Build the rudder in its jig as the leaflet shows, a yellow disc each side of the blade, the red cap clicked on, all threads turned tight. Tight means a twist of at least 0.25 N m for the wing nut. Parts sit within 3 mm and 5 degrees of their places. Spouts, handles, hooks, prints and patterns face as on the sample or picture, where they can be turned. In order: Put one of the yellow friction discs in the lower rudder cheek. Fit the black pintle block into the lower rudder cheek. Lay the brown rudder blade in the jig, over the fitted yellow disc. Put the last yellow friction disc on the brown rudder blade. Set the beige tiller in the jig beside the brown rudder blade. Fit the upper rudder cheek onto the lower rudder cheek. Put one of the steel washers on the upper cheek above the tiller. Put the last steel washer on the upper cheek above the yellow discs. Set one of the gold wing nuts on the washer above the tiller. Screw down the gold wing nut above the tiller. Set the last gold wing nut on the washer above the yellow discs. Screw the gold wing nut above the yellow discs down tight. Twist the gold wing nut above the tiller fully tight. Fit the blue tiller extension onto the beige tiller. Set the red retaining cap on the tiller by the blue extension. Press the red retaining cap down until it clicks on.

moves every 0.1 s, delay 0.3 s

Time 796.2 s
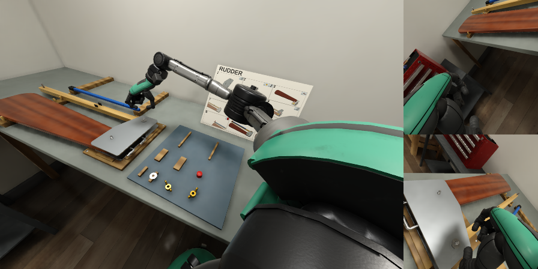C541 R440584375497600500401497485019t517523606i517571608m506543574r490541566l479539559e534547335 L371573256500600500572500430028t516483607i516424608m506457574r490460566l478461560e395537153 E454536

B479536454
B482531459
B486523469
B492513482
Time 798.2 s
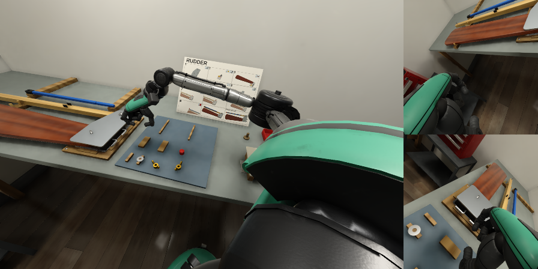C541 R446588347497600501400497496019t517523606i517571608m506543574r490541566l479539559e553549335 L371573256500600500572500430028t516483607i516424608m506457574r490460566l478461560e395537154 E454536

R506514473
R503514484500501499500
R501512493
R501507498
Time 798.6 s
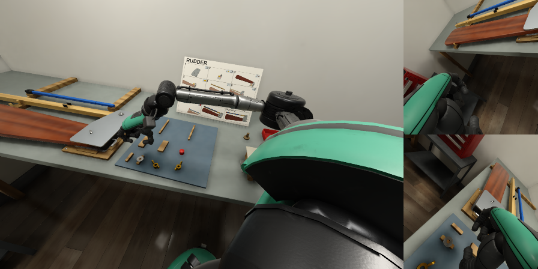C541 R450593329497600501400497502019t517523606i517571608m506543574r490541566l479539559e560548333 L371573256500600500572500430028t516483607i516424608m506457574r490460566l478461560e395537154 E454536

hold
hold
hold
hold
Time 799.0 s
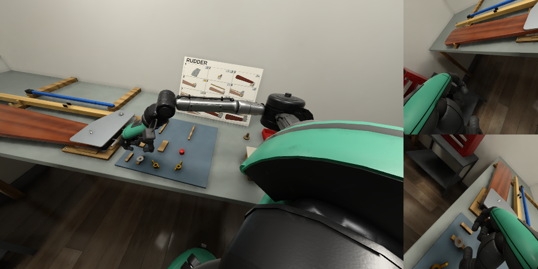C541 R451597326498600501400498502019t517523606i517571608m506543574r490541566l479539559e561549332 L371573256500600500572500430028t516483607i516424608m506457574r490460566l478461560e395537154 E454536

hold
hold
R499500501
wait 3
E509499
E533497
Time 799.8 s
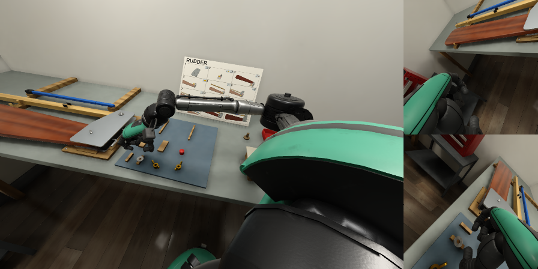C541 R451597327498600501400498502019t517523606i517571608m506543574r490541566l479539559e561549332 L371573256500600500572500430028t516483607i516424608m506457574r490460566l478461560e395537154 E454536

E565493
E591490
E600488
E587490
E556493
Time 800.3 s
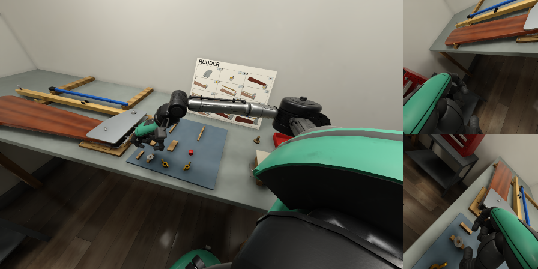C541 R463597331498600501401498514019t517523606i517571608m506543574r490541566l479539559e573549325 L375573270500600500563500422028t516483607i516424608m506457574r490460566l478461560e387537166 E461535

hold
hold
hold
hold
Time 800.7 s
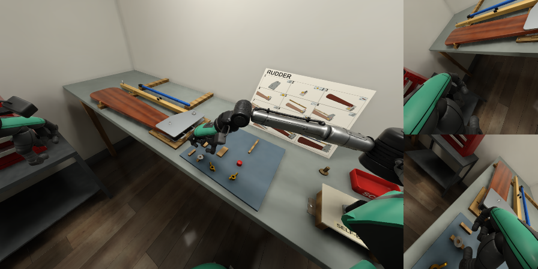C540 R502597337498600502412498547019t517523606i517571608m506543574r490541566l479539559e602550292 L399573310500600500532500405028t516483607i516424608m506457574r490460566l478461560e374538208 E481533

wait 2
R500503499
R499507499
R498513500
R498517500
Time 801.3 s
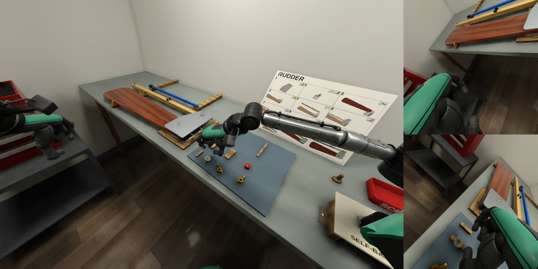C540 R508597336498600502415498552019t517523606i517571608m506543574r490541566l479539559e606550286 L404574316500600500527500404028t516483607i516424608m506457574r490460566l478461560e373538216 E485533

R498518499
R499516500
R500512500
R500508500
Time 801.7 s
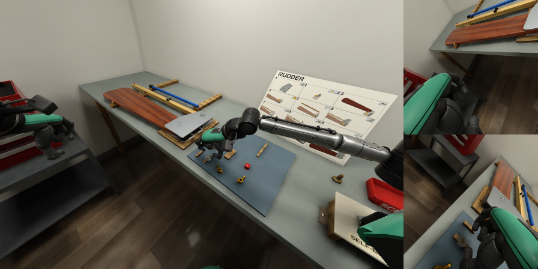C540 R508602336498600502415498552019t517523606i517571608m506543574r490541566l479539559e606552286 L404574316500600500527500404028t516483607i516424608m506457574r490460566l478461560e373538216 E485533

R500505500
R500503500
hold
hold
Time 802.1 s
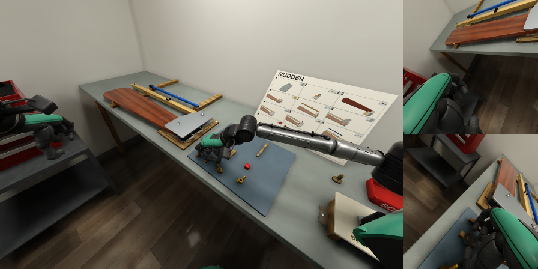C540 R507608336498600502415498552019t517523606i517571608m506543574r490541566l479539559e605553286 L404574316500600500527500404028t516483607i516424608m506457574r490460566l478461560e373538216 E485533

hold
Rt500505500i500495500
hold
Ri500495500
Ri500495500
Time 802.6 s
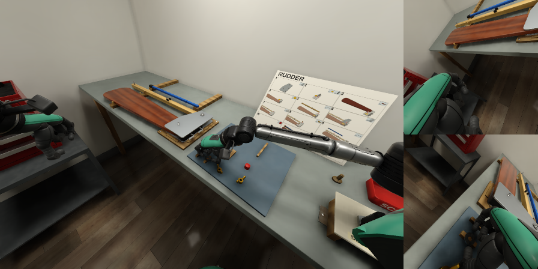C540 R507609336498600502415498552019t517523606i517571608m506543574r490541566l479539559e605554286 L404574316500600500527500404028t516483607i516424608m506457574r490460566l478461560e373538216 E485533

Rt500501500i500495500
Rt501502500i501495500
Rt500499500i500499500
Rt500501499i500498498m500500499
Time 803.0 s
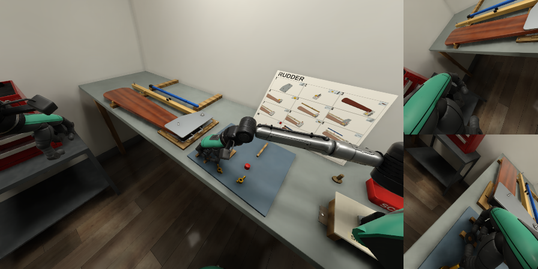C540 R507609336498600502415498552011t517528606i518564608m506543574r490541566l479539559e605554286 L404574316500600500527500404028t516483607i516424608m506457574r490460566l478461560e373538216 E485533

Rt500504498i501496497m500500497r500500497l500500498
Rt500506498i501495497
Rt500504499i501496499m500500497r500500497l501500497
Rt500502500m500500497r500500497
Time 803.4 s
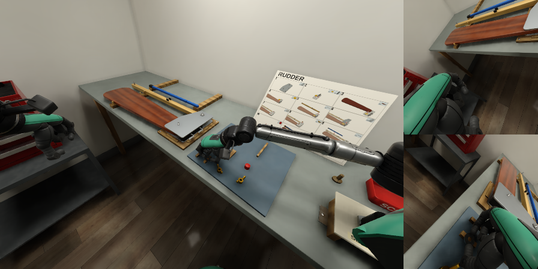C540 R507609336498600502415498552010t517528606i518562607m506543574r490540566l479539559e605554286 L404574316500600500527500404028t516483607i516424608m506457574r490460566l478461560e373538216 E485533

Rm500500497l500501498
Rm500500497r500501498l500501498
hold
hold
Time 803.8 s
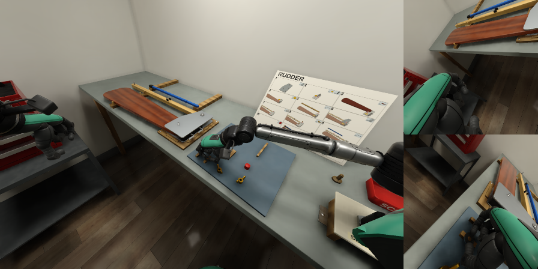C540 R507609336498600502415498552008t517530606i518562608m506544569r490540562l479539556e605554286 L404574316500600500527500404028t516483607i516424608m506457574r490460566l478461560e373538216 E485533

R500500500
R500498500
R500495500
R500490500
R500483500
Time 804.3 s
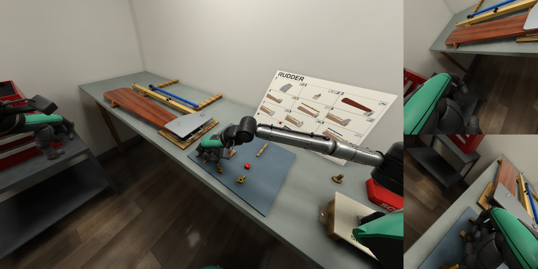C540 R507608336498600502415498552008t517530606i518562608m506543567r491541560l479540554e605554286 L404574316500600500527500404028t516483607i516424608m506457574r490460566l478461560e373538216 E485533

R499477500
R496474505500502500500
R491475512499503500500e491493511
R484481523500505500500
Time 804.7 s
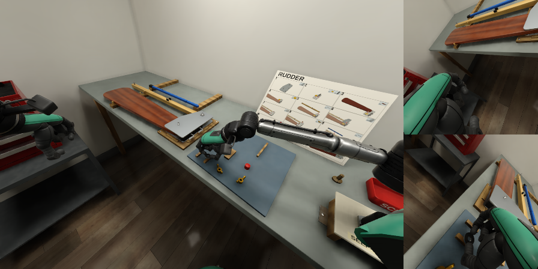C540 R507603336498600502415498552008t518530607i518562608m506543567r491541560l479540554e605552286 L404574316500600500527500404028t516483607i516424608m506457574r490460566l478461560e373538216 E485533

R478488531500507500500
R473494538500509500500
R470497543500510500500
R469499544500511500500
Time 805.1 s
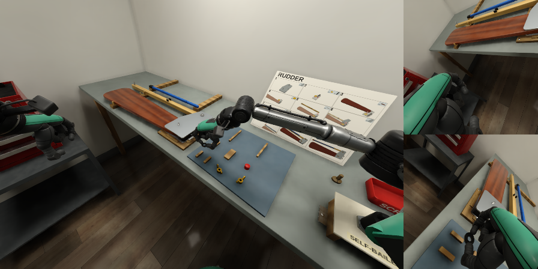C540 R502594344498600502418498557008t518530607i518562608m506543567r491541560l479540554e601551291 L404574316500600500527500404028t516483607i516424608m506457574r490460566l478461560e373538216 E485533

R469499544501511501500e457500521
R469499543502510500500e454496519
R471500542501510500500
R474503537501509500500
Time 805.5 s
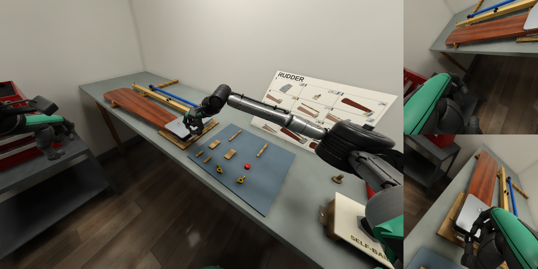C540 R489593362499600500428499569008t518530607i518562608m506543567r491541560l479540554e584553302 L404574316500600500527500404028t516483607i516424608m506457574r490460566l478461560e373538216 E485533

R479506530501508500500
R487507520502505500500
R493507511
R498505505501501500500
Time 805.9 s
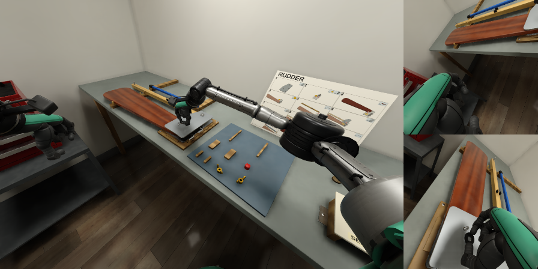C540 R477593379499600501438499578008t518530607i518562608m506543567r491541560l479540554e563551309 L404574316500600500527500404028t516483607i516424608m506457574r490460566l478461560e373538216 E485533

hold
Rt500502498i500496499
hold
hold
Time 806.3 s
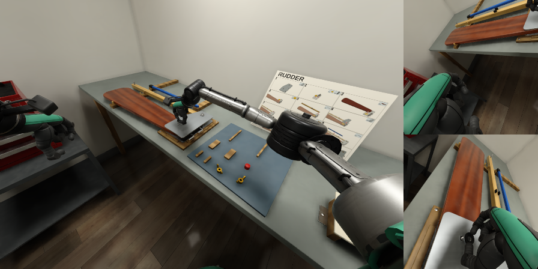C540 R474596383499600502441498580008t518530607i518562608m506543567r491541560l479540554e555552309 L404574316500600500527500404028t516483607i516424608m506457574r490460566l478461560e373538216 E485533

R497499499
R495499499
R496499499
hold
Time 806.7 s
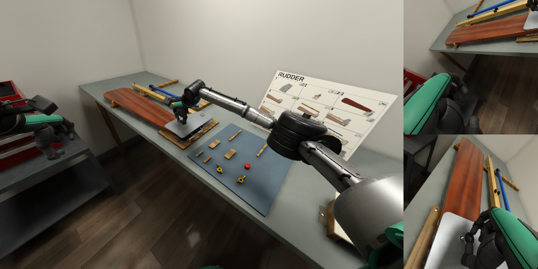C540 R474596383499600502441498580007t518531606i518562608m506543567r491541560l479540554e555552309 L404574316500600500527500404028t516483607i516424608m506457574r490460566l478461560e373538216 E485533

hold
hold
hold
R499500499
R499501499
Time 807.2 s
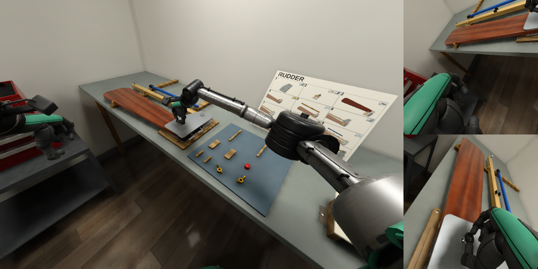C540 R473596383499600502441498580007t518531606i518563609m506543567r491541560l479540554e554552309 L404574316500600500527500404028t516483607i516424608m506457574r490460566l478461560e373538216 E485533

R500501499i501495497m500501499r499501499l500500499
R500501499t500501499i501496498m500501498r499501498l500501499
R500501499t500500499m500500499
R500502500t499500499
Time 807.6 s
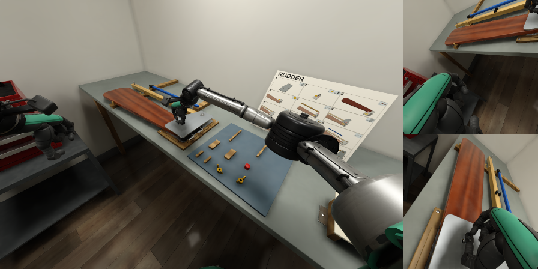C540 R472596383499600502441498580007t518531606i518563609m506544567r491541560l479540554e554552309 L404574316500600500527500404028t516483607i516424608m506457574r490460566l478461560e373538216 E485533

Rm500500501
R500502501i500497498r500500501l500499501
R500502501
R500502500
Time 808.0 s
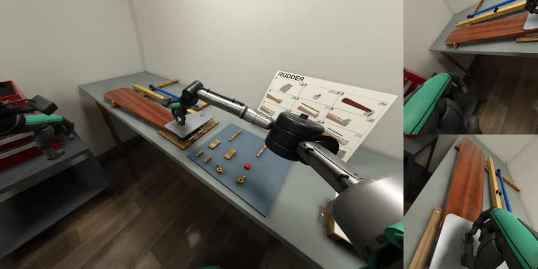C540 R472597383499600502441498580008t518530606i518562608m506544566r490542559l478541553e554552309 L404574316500600500527500404028t516483607i516424608m506457574r490460566l478461560e373538216 E485533

R500502500
R500503500
R500504499
R500504499
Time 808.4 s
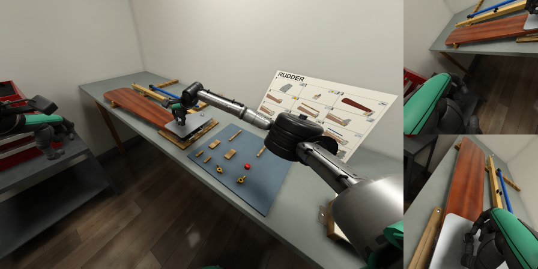C540 R472598383499600502441498580008t517530606i518562608m506544566r490542560l478540554e554553309 L404574316500600500527500404028t516483607i516424608m506457574r490460566l478461560e373538216 E485533

R500504499
R500503499
hold
R500501500
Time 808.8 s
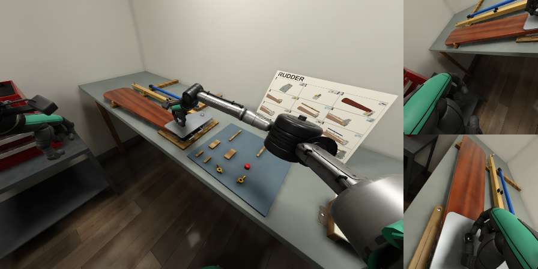C540 R472599383499600502441498580008t517530605i518562608m506544566r490542560l478540554e554553309 L404574316500600500527500404028t516483607i516424608m506457574r490460566l478461560e373538216 E485533

Ri501496498r500500499l501500499
hold
hold
Ri500498499
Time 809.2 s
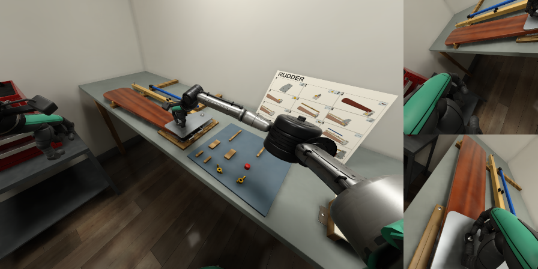C540 R472600383499600502441498580008t517530605i518562608m506544566r490542560l478540554e554554309 L404574316500600500527500404028t516483607i516424608m506457574r490460566l478461560e373538216 E485533

Ri499500500r500500501l500500501
Rt500499500i500501500
Rt500498500i500502500
Rt500496501i500503500
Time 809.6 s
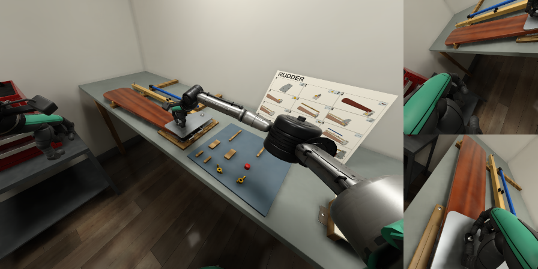C540 R472600383499600502441498580008t517530606i518562608m506544566r490542559l479540553e554554309 L404574316500600500527500404028t516483607i516424608m506457574r490460566l478461560e373538216 E485533

Ri500504500m500500503r500500502l500500502
Rm500499505l501499503
Rm500500505r500500502l501499504
Rm500500504r500500502
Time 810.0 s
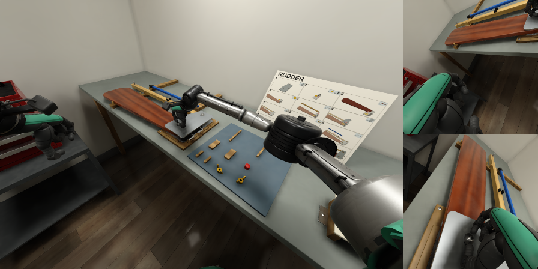C540 R472600383499600502441498580011t517528606i518564608m506544566r490542560l478540554e554554309 L404574316500600500527500404028t516483607i516424608m506457574r490460566l478461560e373538216 E485533

Rm500500503r500500502l500500502
R501500498r500500502
R502501496l500500501
R503501496r500499501
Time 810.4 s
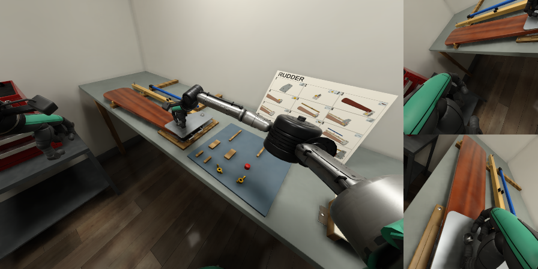C540 R472600383499600502441498580014t517526606i518567608m506544573r490542563l479539558e554554309 L404574316500600500527500404028t516483607i516424608m506457574r490460566l478461560e373538216 E485533

R503500497r500499501
R502499498
Rr500499501
R499500501i499499499
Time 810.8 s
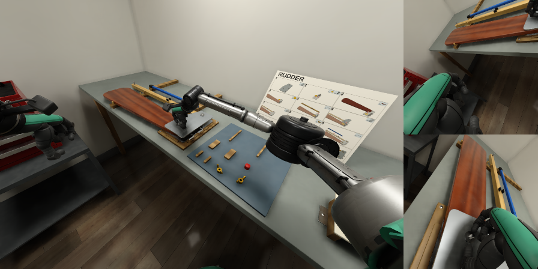C540 R473600382499600502441498580014t517526606i518568608m506544574r490541565l479539559e555554309 L404574316500600500527500404028t516483607i516424608m506457574r490460566l478461560e373538216 E485533

R496500504i499498499
R495499506
R495499507
R496499505
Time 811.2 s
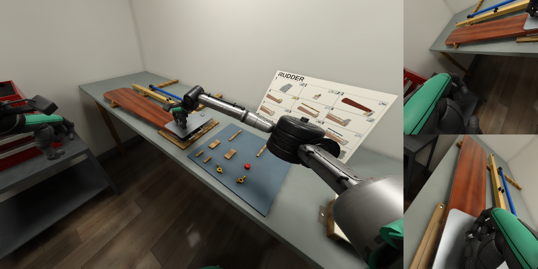C540 R473601382499600502441498580015t517526606i517568608m506544574r490540566l479539559e555554309 L404574316500600500527500404028t516483607i516424608m506457574r490460566l478461560e373538216 E485533

hold
R500499500t500502499
R502499497
R503496496
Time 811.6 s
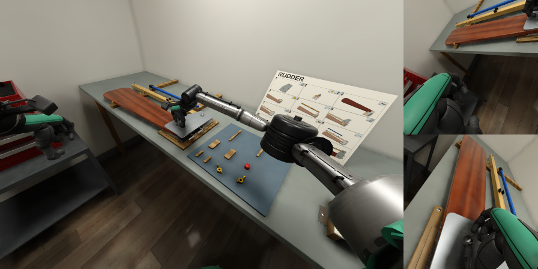C540 R471600384499600502441498580015t517525607i517567608m506544574r490540566l479539559e551554309 L404574316500600500527500404028t516483607i516424608m506457574r490460566l478461560e373538216 E485533

R503491497
R502485499e505491501
R500480499
R500479499
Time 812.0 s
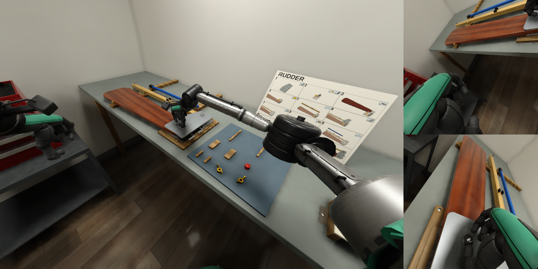C540 R472600383499600502441498580014t517527606i517567608m506544574r490540566l479539559e553554309 L404574316500600500527500404028t516483607i516424608m506457574r490460566l478461560e373538215 E485533

R500482500
R500488500
hold
hold
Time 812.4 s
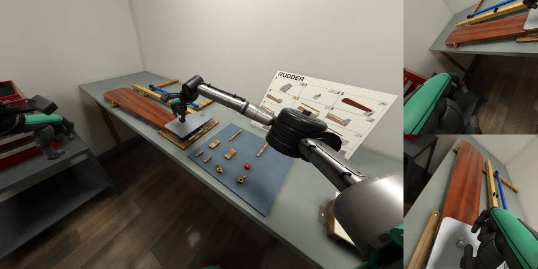C540 R472591383499600502441498580014t517527606i517567608m506544574r490540566l479539559e554550310 L404574316500600500527500404028t516483607i516424608m506457574r490460566l478461560e373538216 E485533

hold
Rt500499501i499502502
Rt501494509i498509511
Rt500481517i497523517
Rt500471516i499530513
Rt501472508i501523505
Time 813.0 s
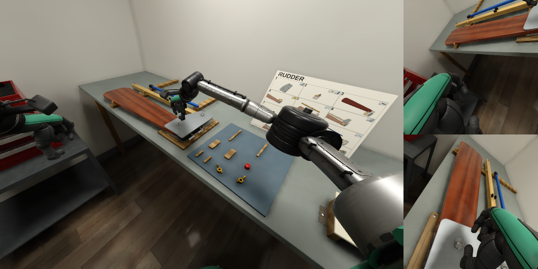C540 R472589383499600502441498580014t517527606i517567608m506544574r490540566l479539559e554549310 L404574316500600500527500404028t516483607i516424608m506457574r490460566l478461560e373538216 E485533

Rt498480500
Ri500506498
hold
hold
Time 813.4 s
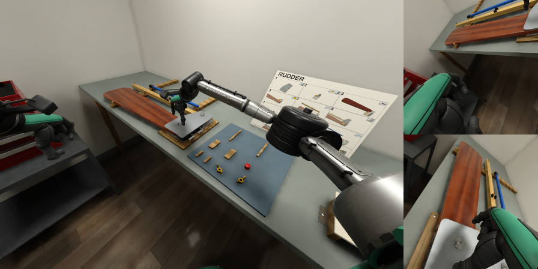C540 R472589383499600502441498580059t518498625i515600625m506544574r490540566l479539559e554549310 L404574316500600500527500404028t516483607i516424608m506457574r490460566l478461560e373538216 E485533

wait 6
R504499495500498500500t499509501i500495500
R509499488500495501500t499515501i500489500
R516499479500491501500t500515501i500490500
R522499471500487500500t500512500i500494499
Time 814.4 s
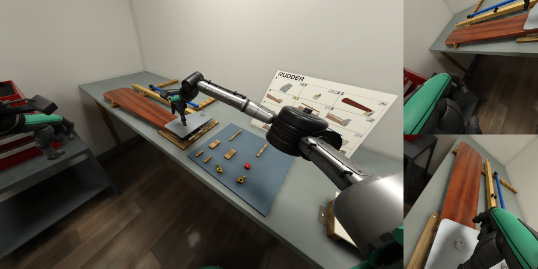C540 R472589383499600502441498580070t516488623i515602625m506544574r490540566l479539559e554549310 L404574316500600500527500404028t516483607i516424608m506457574r490460566l478461560e373538216 E485533

R527500464500483500500t500513500i500493499
R530500459500481500500t500513500i500489500e547502486
R531499458499481500500t500512500i500488500
R531499458499480500500t500510500i500488500
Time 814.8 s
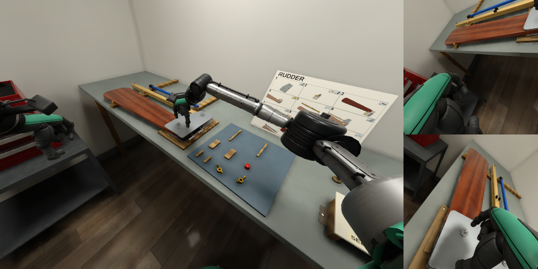C540 R477589376498600502433497574048t515503624i515590626m506544574r490540566l479539559e566551308 L404574316501600500527500404028t516483607i516424608m506457574r490460566l478461560e373538215 E485533

R531500458499480500500t500501500i500497500
R531499458499480500500t501511498i501487498m500500498r500500498l500500498
R531499457499480499500t500501500i500496500m500500501r500500501l501500500
R531500457499481499500t501506499i501492499m500500501r500501500
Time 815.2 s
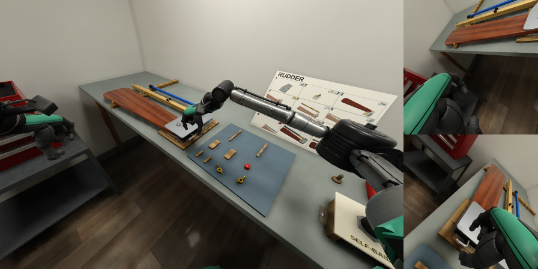C540 R492589357498600502413497550025t515520624i515576625m506544574r490540566l479539559e586552301 L404574316500600500527500404028t516483607i516424608m506457574r490460566l478461560e373538216 E485533

R530501459499481500500t501516496i502484496m500500498r500501498l500500498
R529503461499482500500t500498500i500502500m500500501r500500501l500500501
R524507468499485500500m500500501r500499501l500500501
R518511477499488500500
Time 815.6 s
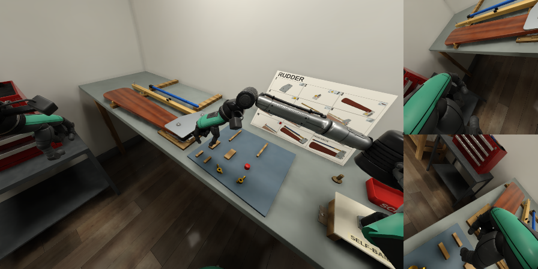C540 R505589338498600502403497523016t515525624i516569625m506543574r490540566l479539559e602551290 L404574316501600500527500404028t516483607i516424608m506457574r490460566l478461560e373538216 E485533

R510513487499493500500
R504512493499497500500
R502507497
hold
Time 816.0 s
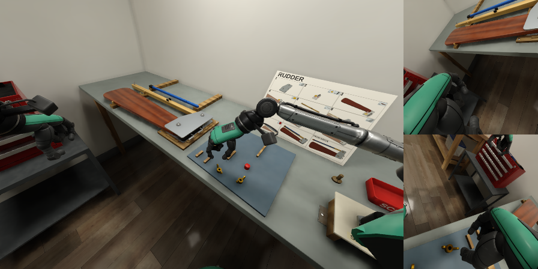C540 R516592325497600501400497500017t515524624i516570625m506543574r490540566l479539560e611549280 L404574316500600500527500404028t516483607i516424608m506457574r490460566l478461560e373538216 E485533

hold
hold
R500503501
R500507501e499497502
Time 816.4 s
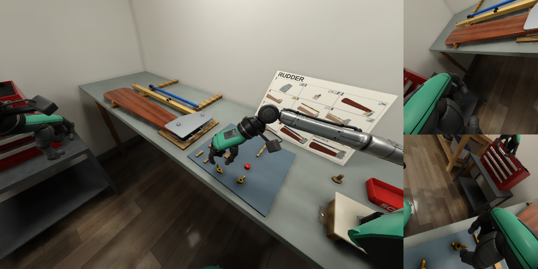C540 R517596323497600500400497498019t515523624i516570625m506543574r490540566l479539560e612549279 L404574316500600500527500404028t516483607i516424608m506457574r490460566l478461560e373538216 E485533

R501511501e499500501
R502514502e499503500
R501517501
R501517500
R500513500
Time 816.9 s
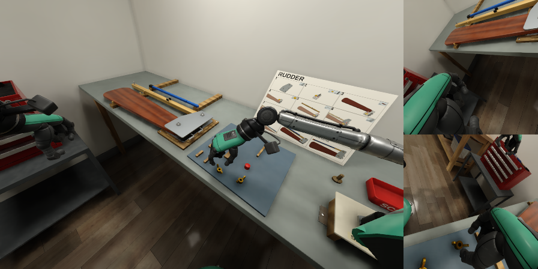C540 R517598323497600500400497498019t515523624i516570625m506543574r490540566l479539560e612548279 L404574316500600500527500404028t516483607i516424608m506457574r490460566l478461560e373538216 E485533

R500509500
R500505500
R500503500
hold
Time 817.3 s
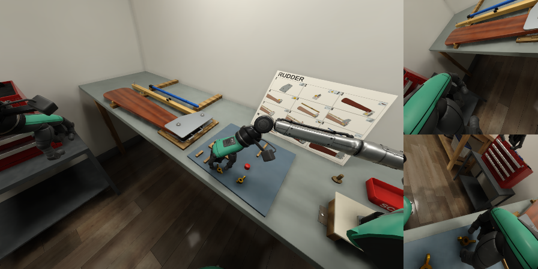C540 R518605323497600500400497498019t515523624i516570625m506543574r490540566l479539560e612550279 L404574316500600500527500404028t516483607i516424608m506457574r490460566l478461560e373538216 E485533

Rt499500501
hold
R500503499500500500500
hold
R501503500
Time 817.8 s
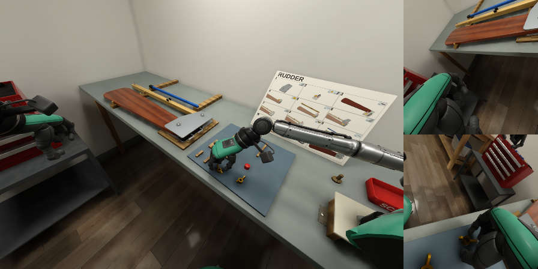C540 R518606324497600500400497498019t515523624i516570625m506543574r490540566l479539560e611551279 L404574316500600500527500404028t516483607i516424608m506457574r490460566l478461560e373538216 E485533

Rt500503500i499499500
R501501500t500505500i499497500
R501499499t500505500
Rt500506500i500496501
Rt500506500i500496501
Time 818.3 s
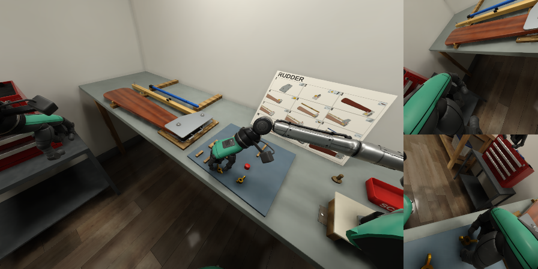C540 R518606324498600500400498498018t515524625i515570625m506543574r490540566l479539560e611551279 L404574316500600500527500404028t516483607i516424608m506457574r490460566l478461560e373538216 E485533

Rt500505500i500495500
Rt500505500i501493500
Rt500505500i501493500
Rt500505500i501493500
